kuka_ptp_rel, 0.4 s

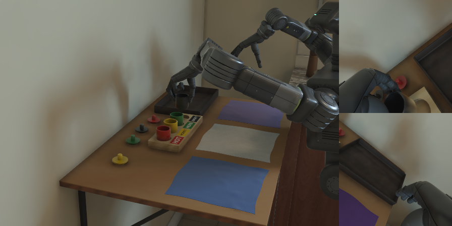R joints 117 56 -75 117 -94 88 -131, 454 -196 1083, 0 0 -100, 97 22 0, 96, tips 15 -12 123, 21 106 124, 4 106 125, -13 107 122, -28 104 102. L joints -52 143 70 102 78 -76 78, 557 165 1010, -1 0 -100, -97 -22 0, 42, tips 15 -16 125, 24 -73 125, 7 -74 125, -10 -42 56, -22 -42 51. Torso joints 211. Base. Camera -210 1457 1531, 50 -79 -36, -84 -54 1

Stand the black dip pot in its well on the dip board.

R: PTP_REL {A1 0.00, A2 0.06, A3 0.01, A4 0.04, A5 0.02, A6 -0.01, A7 -0.01}
L: PTP_REL {A1 -2.31, A2 1.05, A3 -2.07, A4 0.88, A5 -2.96, A6 2.36, A7 3.31}
L: GRIP(27.8)
